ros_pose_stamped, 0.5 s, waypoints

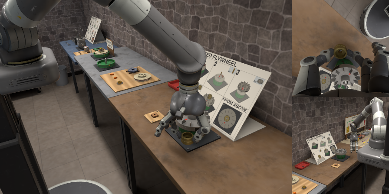R 511 -408 112, 0 0 -100, -58 81 -1, 35, tips 0 -30 175, 30 101 173, 0 28 177, -30 95 176. Base. Camera 135 -928 606, 35 81 -47, 90 -43 -6
pose: {position: {x: 0.5105, y: -0.4084, z: 0.1123}, orientation: {x: -0.305, y: 0.952, z: -0.002, w: 0.002}}
gripper: {position: 0.0350}
thumb: {thumb_x: 0.0000, thumb_y: -0.0304, thumb_z: 0.1753}
index: {index_x: 0.0303, index_y: 0.1010, index_z: 0.1735}
middle: {middle_x: 0.0000, middle_y: 0.0278, middle_z: 0.1772}
ring: {ring_x: -0.0303, ring_y: 0.0952, ring_z: 0.1759}
base: {forward: 0.0000, left: 0.0000, turn_left: 0.000}

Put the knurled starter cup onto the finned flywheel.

pose: {position: {x: 0.5669, y: -0.3472, z: 0.1675}, orientation: {x: -0.374, y: 0.927, z: -0.001, w: 0.001}}
gripper: {position: 0.0203}
thumb: {thumb_x: 0.0000, thumb_y: -0.0038, thumb_z: 0.1653}
index: {index_x: 0.0303, index_y: 0.0958, index_z: 0.1761}
middle: {middle_x: 0.0000, middle_y: -0.0119, middle_z: 0.1592}
ring: {ring_x: -0.0303, ring_y: 0.0947, ring_z: 0.1761}
base: {forward: 0.0002, left: 0.0000, turn_left: 0.000}
